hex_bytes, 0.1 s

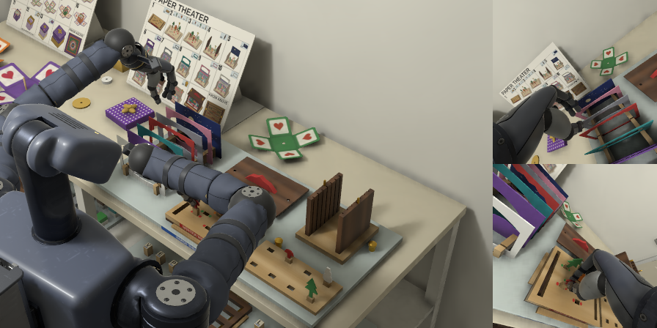R -131 1183 1341, 16 99 -3, 73 -10 68, 0, tips 15 39 124, 16 52 126, 7 45 62, -10 43 56, -22 42 51. L -224 1055 1603, 0 100 0, -66 0 -75, 16, tips 15 -31 124, 23 -63 125, 6 -62 125, -10 -40 66, -21 -39 59. Base. Camera 2066, 0 62 78, 100 1 0

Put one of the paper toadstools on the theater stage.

8057FC81A7EB7F3805FF3800800800800800800800800800800800800800800800800800800800800800D59800800800800800800800800800800800800800800800800800800
